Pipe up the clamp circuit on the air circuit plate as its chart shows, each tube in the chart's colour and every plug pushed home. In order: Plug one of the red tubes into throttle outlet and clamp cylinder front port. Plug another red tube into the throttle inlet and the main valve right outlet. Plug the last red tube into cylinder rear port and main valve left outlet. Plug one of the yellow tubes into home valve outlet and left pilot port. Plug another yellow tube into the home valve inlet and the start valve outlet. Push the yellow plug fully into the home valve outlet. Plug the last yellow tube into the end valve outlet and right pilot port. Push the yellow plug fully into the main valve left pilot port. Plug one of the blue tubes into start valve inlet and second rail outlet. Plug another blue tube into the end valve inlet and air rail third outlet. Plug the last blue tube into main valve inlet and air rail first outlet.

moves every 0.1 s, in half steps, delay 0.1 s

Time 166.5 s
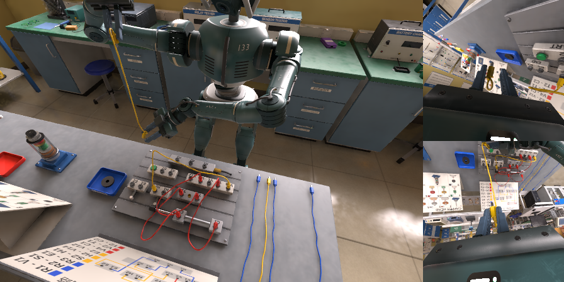C548 R433557395506577436600500508013e390571460 L435647385418553478543532416030e547596368

hold
hold
hold
hold
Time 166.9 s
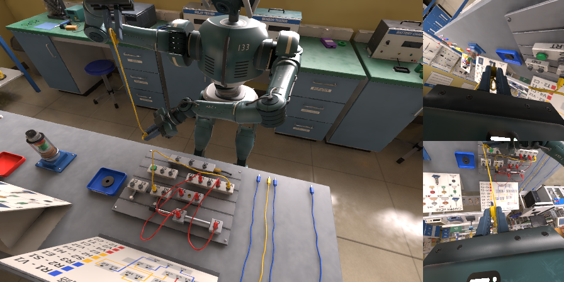C548 R433557395506577436600500508013e390571460 L435647385418553478543532416012e547596368

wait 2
R499512498500502500500 L509502499500496497500
R497528495500504500500 L517504496501490494500
R494552492500506500500 L527506490499480491500e496488501
R492570489500508500500 L538510485498472487500e496488501
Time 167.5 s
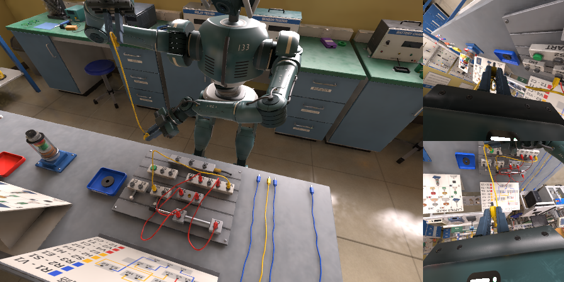C548 R433560395504577436600500507013e389572461 L437647385420555476546532417012e547596368

R489580488498510501500 L544510486498470484500e494490502
R489584488498510501500 L546510485500468483500e488488504
R489586488500510500500e497528544 L546510485499468481500e486492505
R488584486500510500500 L546510485497468482500e485496506
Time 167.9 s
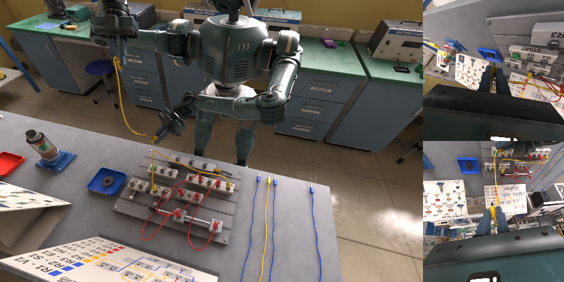C548 R431578392499576435600501500013e388580470 L446649382434563458567524430012e546593368

R491584487502510499500e501516536 L546508482498468484500e486494508
R489586488503510498500 L545510478500468483500e489496505
R489586488506510498500 L544508476500466483500e489498505
R489588488509512499500 L544508476498468484500e489500505
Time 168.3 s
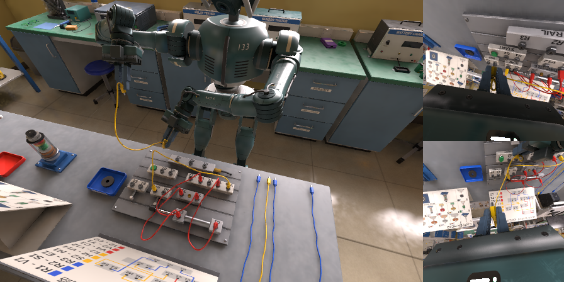C548 R428597389495577436600500492013e388584478 L457651377455569444585514448012e544592369

R491586487510512498500 L538506473498470484500e491500504
R491586487509510499500 L531506468500474486500e489502505
R489584488506510498500 L516504457499482491500e500500500
R489584488503510500500 L501502443499490496500e502494499
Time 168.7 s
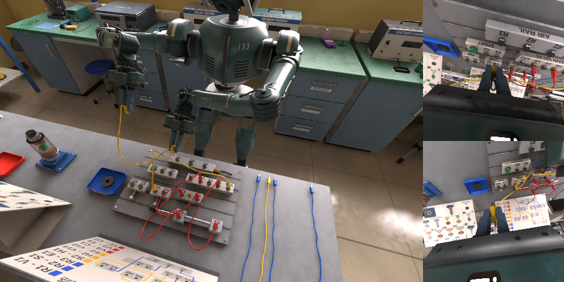C548 R426616387491581443599499483013e388587477 L465653371477573436595503469012e542593370

R491582487500510503500 L491504435
R492576489497510502500 L484504433500500500500
R493556493494506502500 L482502432
R495534496494504502500 L482502432
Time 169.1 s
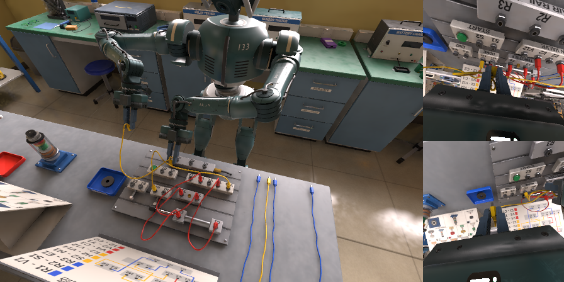C548 R424635384486582444597500476013e387590475 L464654357482574435596500474012e543592370

R499516498 L484506436
L486510442e492504503
L487518453
L489522464
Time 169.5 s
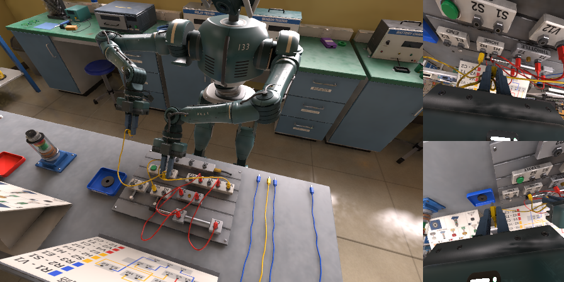C548 R424639383484580442597500474013e388591475 L460655343482573435597500474012e542594370

L493520476
L495514486
hold
L499502498
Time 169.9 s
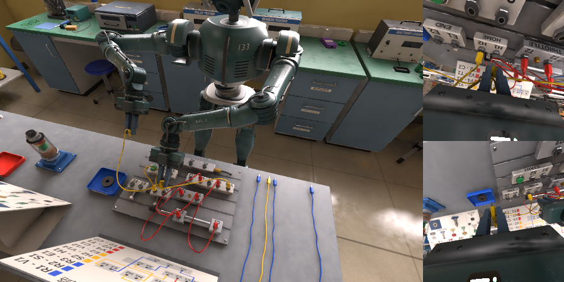C548 R424639383484580442597500474013e388591475 L458659337482573435596500474012e541597371

hold
hold
L500504500
L500510500497500500500
L500514500
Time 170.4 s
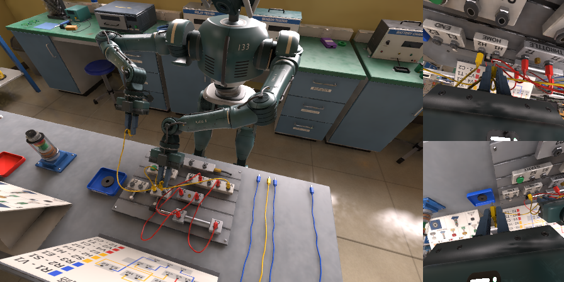C548 R423639383484580442597500474013e388591475 L458660337482573434596500473012e541597371

L498516501497500500500
L498516501
L498514501
L500510500
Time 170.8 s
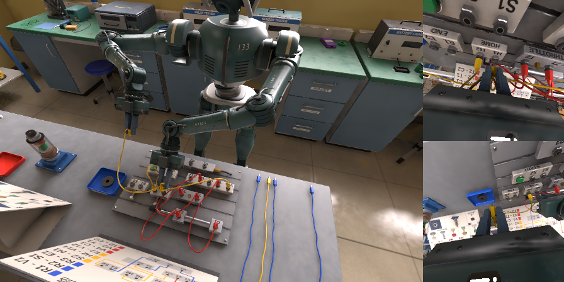C548 R423639383484580442597500474013e388591475 L458663337482572433596499474012e540599372

L500512500
hold
hold
hold
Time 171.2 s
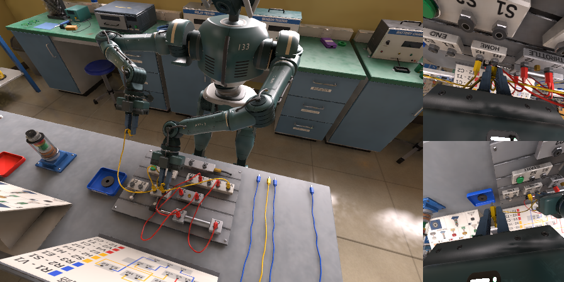C548 R424639383484580442597500474013e388591475 L458664337482572433596499474012e540600372

L499508498
L499514498
L499518498
L500524500
R499502498 L500526500
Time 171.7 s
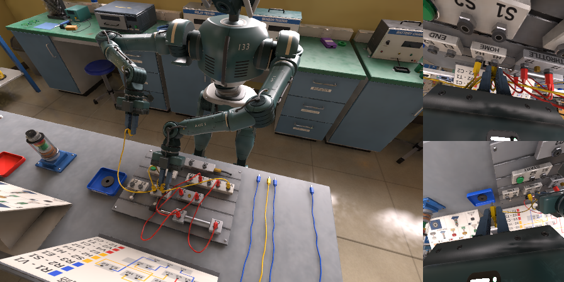C548 R424639384484580442597500474013e388591475 L458665338482571432596499474012e540601372

L500526500e495506503
L500516500
L499510498
L499506498
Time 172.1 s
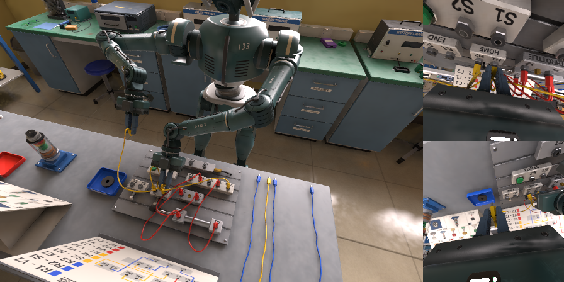C548 R424639384484580442597500474013e388591475 L458666338482571432596499474012e539601372

L499500498
hold
hold
L499500498500500500511
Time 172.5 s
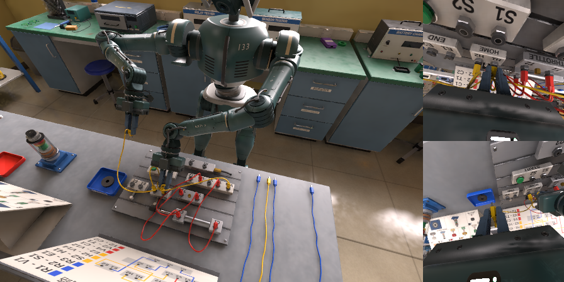C548 R423639383484580442597500474013e388591475 L458666337482572433596499473012e540600372

hold
hold
hold
L500498503
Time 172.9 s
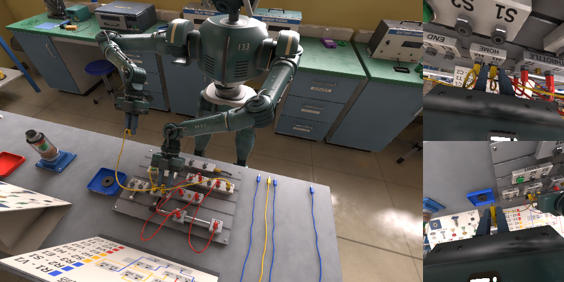C548 R423639383484580442597500474013e388591475 L458666337482572433596499474023e539600372

L501492509
L504482517
L507466527504500499500
L508452536510500498500
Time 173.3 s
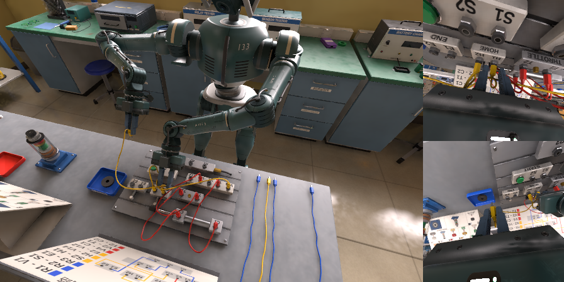C548 R423639383484580442597500474013e388591475 L459664339482572433596499474023e540599372

L510442539519500496500e512460489
L511438536525500494500e515456490
L508450529521500495500
L505468518515500497500
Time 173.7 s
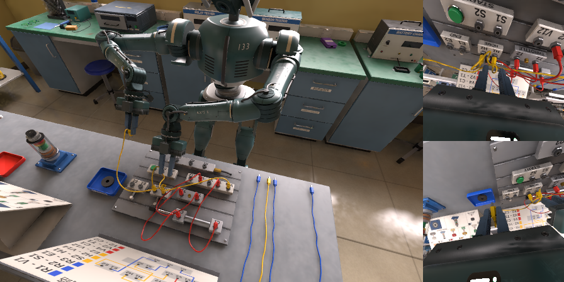C548 R423639383484580442597500474013e388591475 L461652347484581443596500473023e543591369

L503484508508500497500
hold
hold
hold
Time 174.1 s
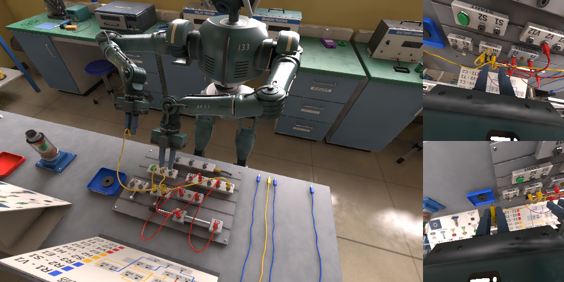C548 R423639383484580442597500474013e388591475 L462648350486585449596500473023e544589369

hold
hold
L512500514506500498513
R502502499 L526498530513500498500
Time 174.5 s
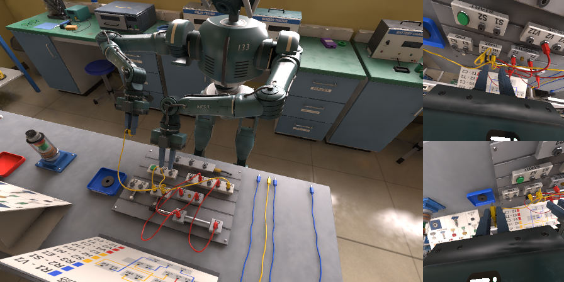C548 R423639383484580442597500474013e388591475 L462648350486585449596500474023e544589369

R514504492 L543494550523500494500
R527510483498500501500 L560492571530498491500
R550520470496500501500 L569490581536498492500e546494485
R570528458496500501500 L573490583536500492500
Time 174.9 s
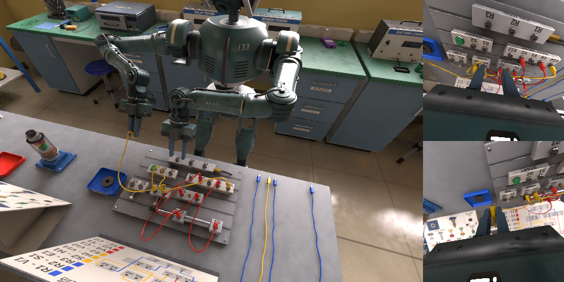C548 R428641381484579441597500474013e387593471 L473646363491594466597500474036e551589366

R582532450496500501500 L575490575537500491500
R582534450494500502500 L577494563536498489500
R577536450494500502500e536540401 L585496533536498489500
R567534453496500501500e540534415 L593496503537500491500
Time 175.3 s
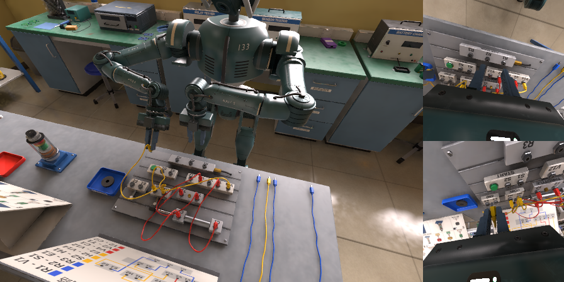C548 R445649370483577438597500474013e392602448 L490644378497600492597501475036e563590363

R543536457e533526443 L598498480537500491500
R519538465e521520468 L603500469535498490500
R503528473497500500500e513512484 L601498466535498490500
R498518484e505510497 L599498464535500490500
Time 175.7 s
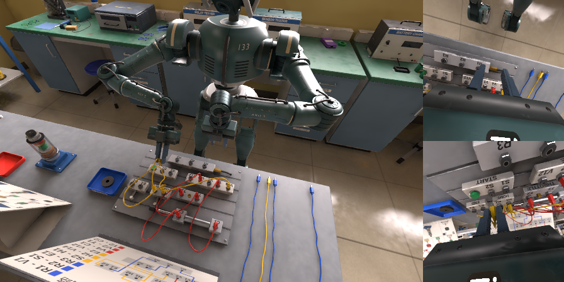C548 R453657361483576437596500474013e399608434 L512643373504598520597501476036e583594363

R498510494e502502499 L600496461535500490500
L599498464535500490500e556494514
L596508466535500490500e549486514
L592518467535498490500e534480510
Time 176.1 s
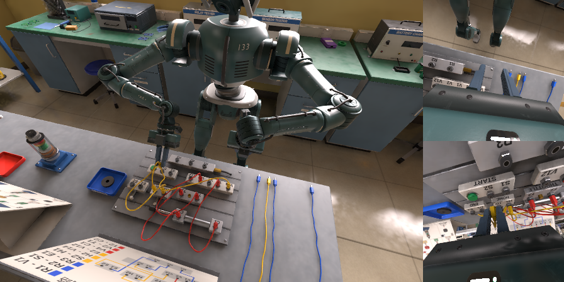C548 R453658359483575437596500474013e399608433 L534643365510589545597501477036e598595366

L586536469535498490500e515484504
L579552473533500491500e504500502
L570562478530500494500e492516499
L559566480527500493500e475522493
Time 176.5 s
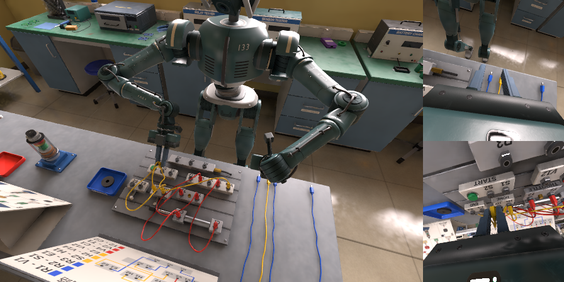C548 R453658359483575437596500474013e399609433 L553652358514573567598501478036e603593367

L540566487517500493500e470522492
L520562493508500497500e478526496
L508548497
L502532499
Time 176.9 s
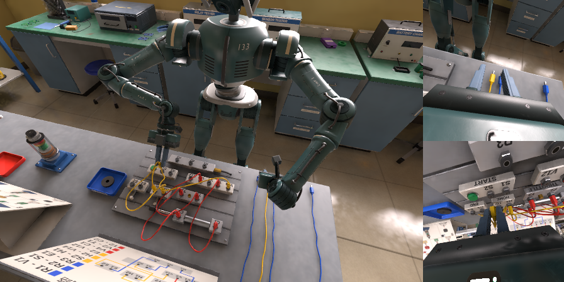C548 R453659359483575437596500474013e399608433 L560666356516564575598501479036e598598366

L500514500
L498504501
hold
hold
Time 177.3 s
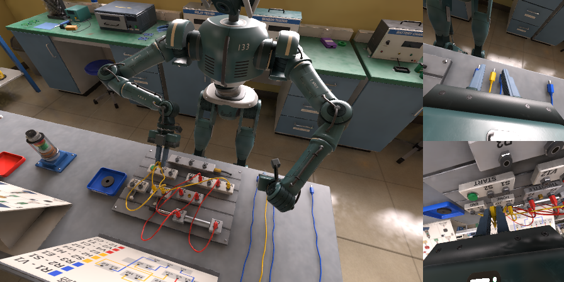C548 R453658359483575437596500474013e399608433 L560669356516564575598501478036e597600366

R500504500
R500508500
R500514500
R501516502
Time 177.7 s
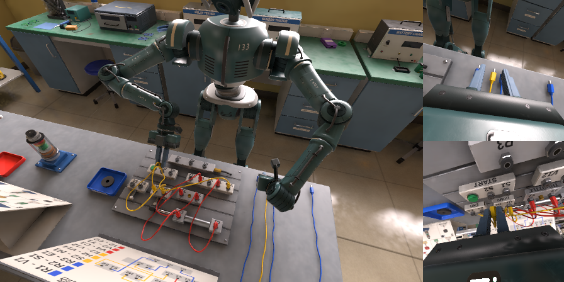C548 R453660359483575437596500474013e400609434 L560669356516564575598500478036e597600366

R501514502
R500512500
R500510500
R500508500
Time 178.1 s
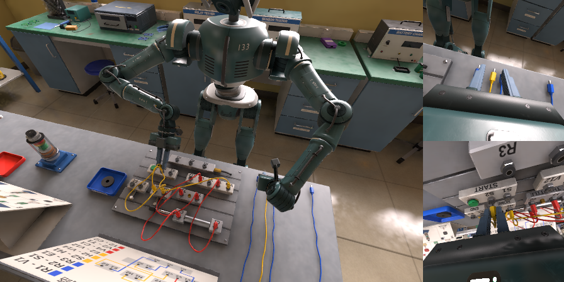C548 R453662360483575437596500474013e400610434 L560669356516564575598500478036e597600366

hold
hold
R499508498
R500512500
R500518500
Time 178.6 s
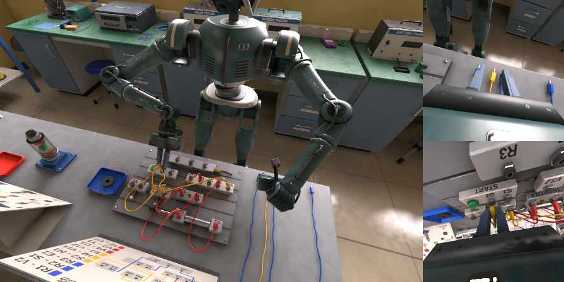C548 R453663360483575436596500474013e400611434 L560669356516565575598500478036e597600366

R500522500
R500524500
R500526500
R500514500
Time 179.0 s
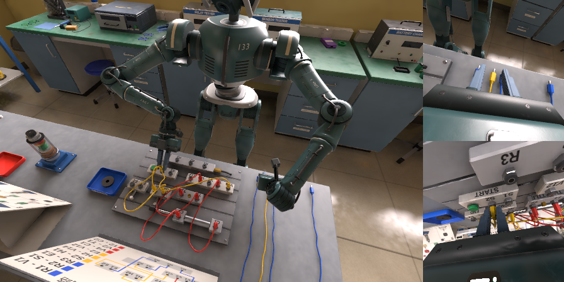C548 R453665360482574436596500473013e400612434 L560669356516565575598500478036e597600366

R500508500
R500504500
R500498497
hold
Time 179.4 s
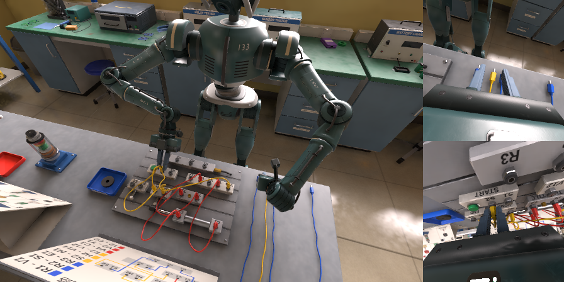C548 R453665360483575436596500474013e400612434 L560669356516564575598500478036e597600366

hold
R500498497500500500510
hold
R500498500
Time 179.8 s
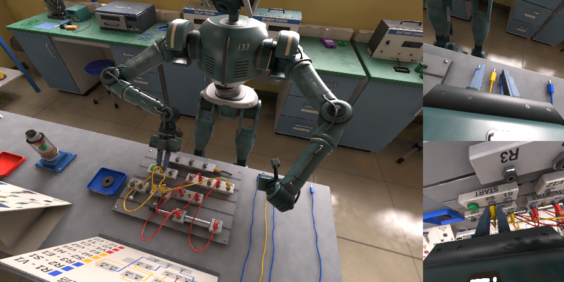C548 R453665359483576437596500473020e400612434 L560669356516564575598500478036e597600366

hold
hold
R502494506
R504486512
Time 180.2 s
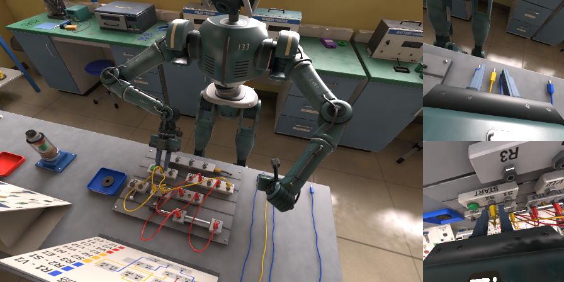C548 R453664360483576437596500474023e400612434 L560669356516564575598500478036e597600366

R505470521502500499500
R506456525504500499503
R506440523510500498500
R505432518517500496500e493458490
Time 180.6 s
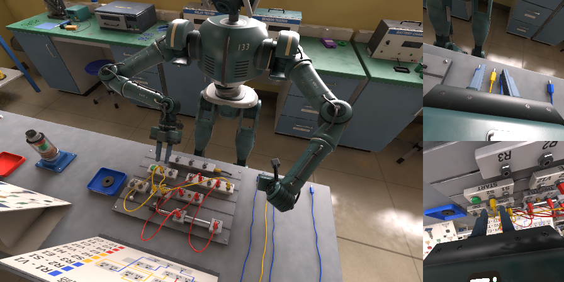C548 R454657364483577439596500474026e399609435 L560669356516564575598500478036e597600366

R502440503517500496500e498458484
R500456483517500496500
R497484458512500496500
R492506440506500498500
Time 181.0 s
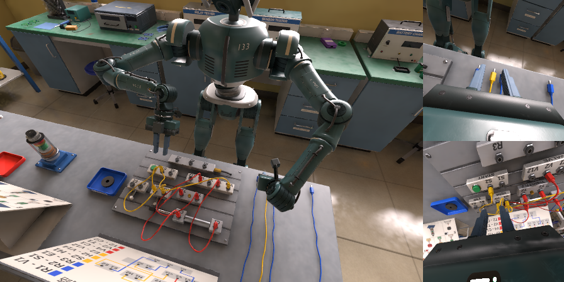C548 R455645363486585449596500474026e399601432 L560669356516564575598500478036e596600366

R491518435504500499500
R492520440
R494516453502500499500
R496510471
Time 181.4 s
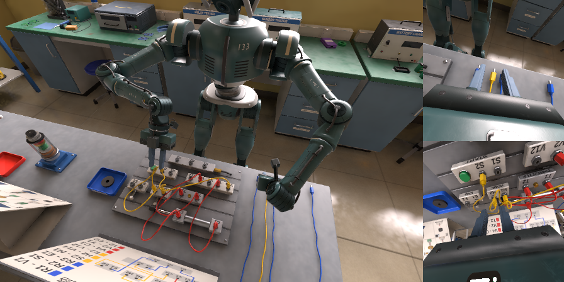C548 R453649349487587452596500474026e403602425 L560669356516564575598500478036e596600366

R498504487
hold
hold
hold
R499506496500500500494
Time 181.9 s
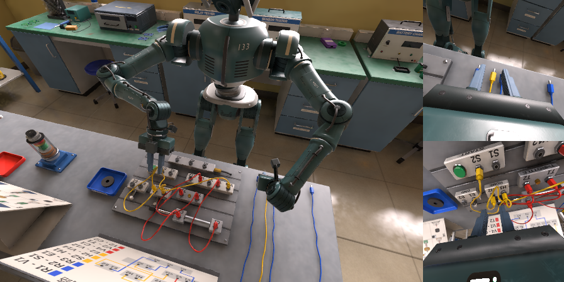C548 R452650347487587452596500474026e404603424 L560669356516564575598500478036e596600366

R498514494
R498524490
R496532483e507506493
R495538482
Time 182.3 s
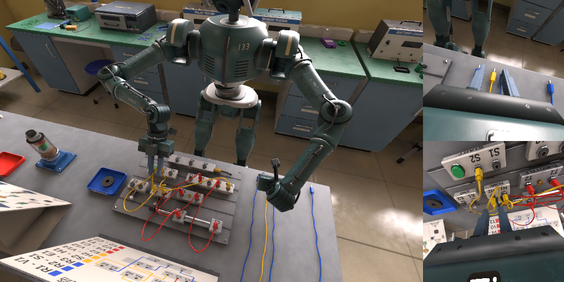C548 R452653345487587452596500474020e405604423 L560669356516564575598500478036e596600366

R495536482
R497530485
R496526488
R496522488
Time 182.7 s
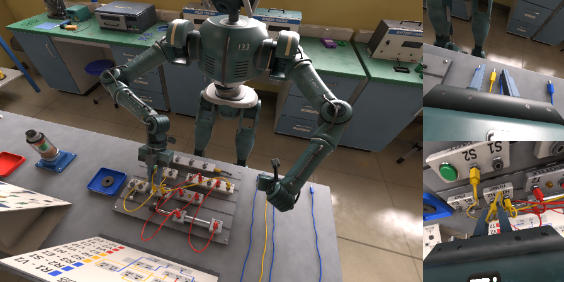C548 R451660341487587452596500473020e407607422 L560669356516564575598500478036e597600366

R498518490
R498512494
R499508496
hold
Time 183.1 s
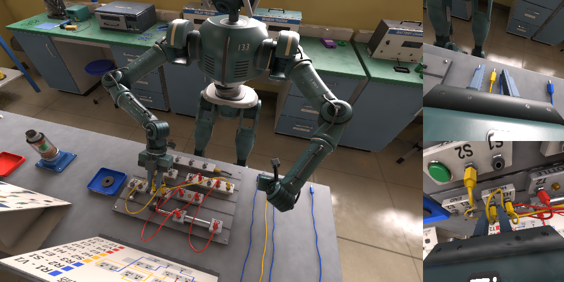C548 R450664339487587452596500474020e408609421 L560669356516564575598500478036e597600366

hold
R500502500500500500480
hold
hold
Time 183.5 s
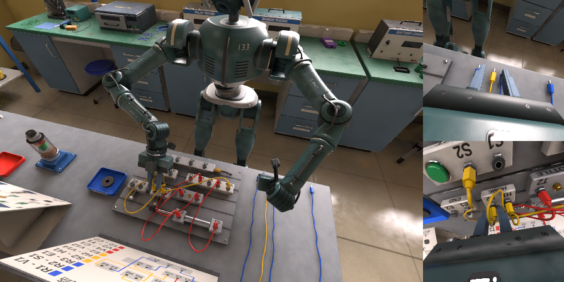C548 R450665339487587452596500474018e408609421 L560669356516564575598500478036e597600366

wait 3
R500502500
R500506500
R501512502
R501518502
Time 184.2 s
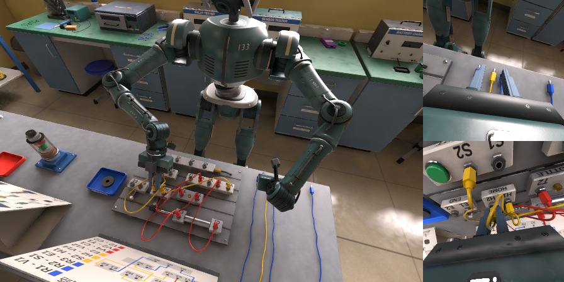C548 R450665339487587452596500474012e408609421 L560669356516564575598500478036e597600366

R501520502
R501518502
R501514502
R500508500
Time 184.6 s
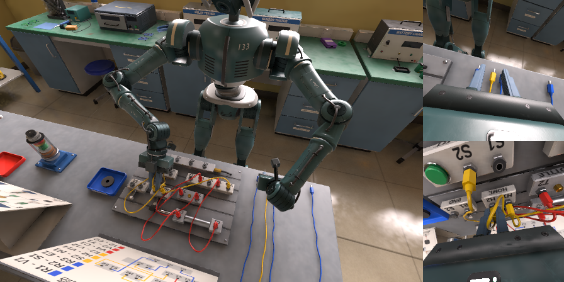C548 R450665339487586451596500473012e408610421 L560669356516565575598500478036e597600366

R500502500
R500498500
hold
hold
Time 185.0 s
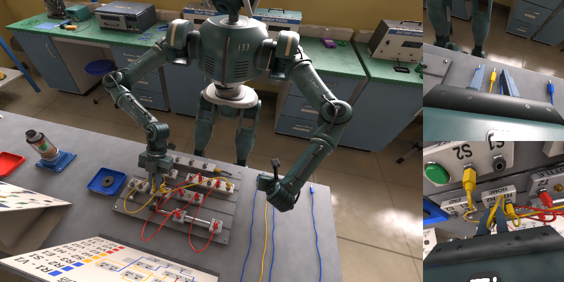C548 R450665339487587452596500474012e408609421 L560669356516564575598500478036e597600366

hold
R500496500
hold
R501494502
hold
hold
R501494502498500501511
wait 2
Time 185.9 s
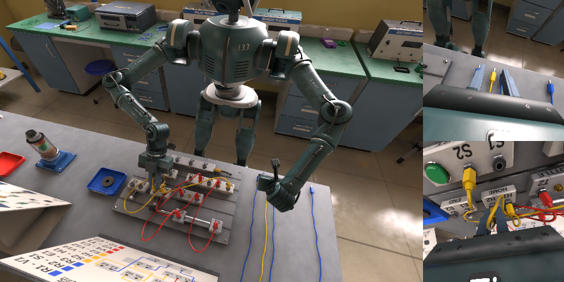C548 R450665339487587452596500474016e408609421 L560669356516564575598500478036e597600366

hold
R501498502 L500504500502502499484
R502490506 L502508499
R504476517 L503518500500504500500
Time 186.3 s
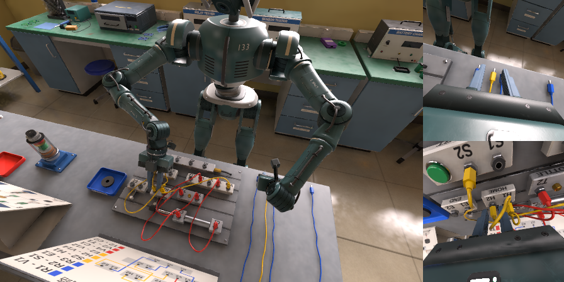C548 R450664339487586451596500474023e408609421 L560669356517564575597500478035e596601366

R507458527 L503526500498506501500
R510444535498500501500e480474514 L503530500500506500500
R513438542496500501500e480468514 L503528500
R510446542 L502522499
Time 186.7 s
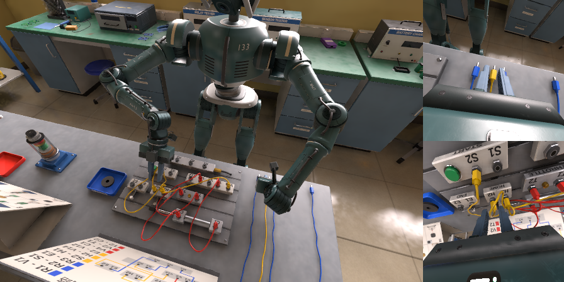C548 R452656345487586451596500474023e405606423 L561674356520564574597500474020e594603366

R507462531498500501500 L500514500
R504480517 L500508500
R502492506
hold
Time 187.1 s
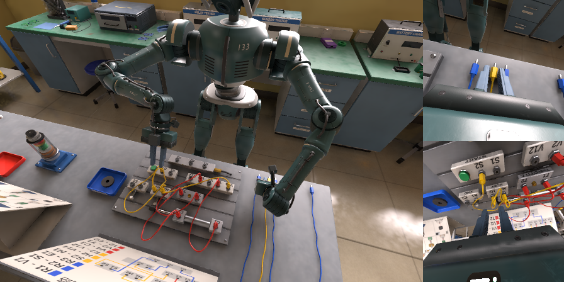C548 R454647352486585449597500474023e402602426 L561678356520564574597500474020e592605366

hold
L500502500500500500480
hold
L497502500498500501500
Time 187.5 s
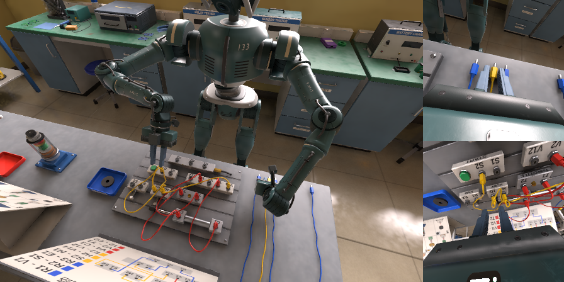C548 R454646352486585449596500474023e403601426 L562678356520564574597500474015e592605366

hold
hold
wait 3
R499502498
hold
